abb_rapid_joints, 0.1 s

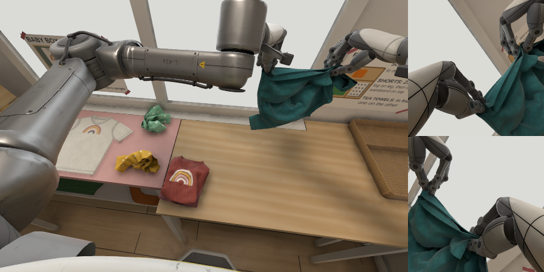R joints 58 91 -57 130 52 -30 50, 626 -265 1305, 36 22 -91, 78 47 42, 0, tips 17 40 135, 26 55 136, 10 58 137, -11 52 132. L joints 80 34 -66 121 32 -80 76, 617 -98 1306, 33 -17 -93, -83 42 -37, 0, tips 17 -45 135, 26 -55 136, 3 -51 134, -11 -50 131. Torso joints 888. Base. Head 9 52. Camera 131 9 1580, 61 9 -79, 15 -99 0
T_ROB_R: MoveAbsJ [58.5,90.7,-57.5,130.3,51.7,-30.2,50.3], vmax, fine, tool0;
T_ROB_R: g_MoveTo 0.2;
T_ROB_R: Set_thumb [16.7,40.2,135.1];
T_ROB_R: Set_index [25.7,54.8,135.9];
T_ROB_R: Set_middle [10.2,58.3,136.7];
T_ROB_R: Set_ring [-11.4,51.8,131.7];
T_ROB_L: MoveAbsJ [79.7,33.8,-65.6,121.2,31.5,-80.4,76.5], vmax, fine, tool0;
T_ROB_L: g_MoveTo 0.0;
T_ROB_L: Set_thumb [17.4,-44.5,135.2];
T_ROB_L: Set_index [26.3,-55.2,136.1];
T_ROB_L: Set_middle [2.7,-50.9,133.8];
T_ROB_L: Set_ring [-11.4,-49.7,130.7];
Set_torso [887.8];
Set_base [0.0,0.0,0.0];
Set_head [8.6,51.6];

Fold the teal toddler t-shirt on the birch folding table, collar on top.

T_ROB_R: MoveAbsJ [57.6,90.4,-57.8,130.2,50.3,-29.7,50.7], vmax, fine, tool0;
T_ROB_R: g_MoveTo 0.0;
T_ROB_R: Set_thumb [23.7,87.2,109.1];
T_ROB_R: Set_index [18.0,27.8,121.9];
T_ROB_R: Set_middle [5.5,41.7,128.0];
T_ROB_R: Set_ring [-11.3,50.9,130.9];
T_ROB_L: MoveAbsJ [79.1,33.7,-66.4,121.1,30.5,-80.1,76.9], vmax, fine, tool0;
T_ROB_L: Set_thumb [24.3,-90.6,108.2];
T_ROB_L: Set_index [17.8,-28.0,122.0];
T_ROB_L: Set_middle [5.7,-41.2,127.6];
T_ROB_L: Set_ring [-11.3,-51.7,131.7];
Set_torso [911.2];
Set_base [0.1,-0.1,0.0];
